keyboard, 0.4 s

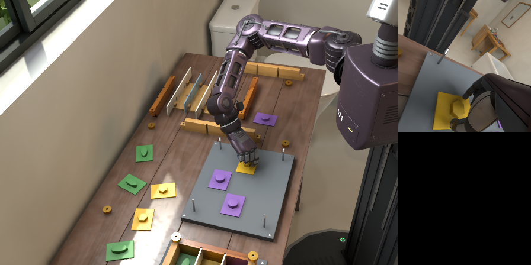R 78 1033 1003, 1 100 -1, 67 -1 -75, 25, tips 13 13 104, 12 65 105, 5 36 62, -9 34 55, -18 33 49. Base. Camera 1076, -5 67 74, 100 7 0

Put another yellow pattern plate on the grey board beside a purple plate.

> a52 r20 s31 e18 x1 little 0 -1 2
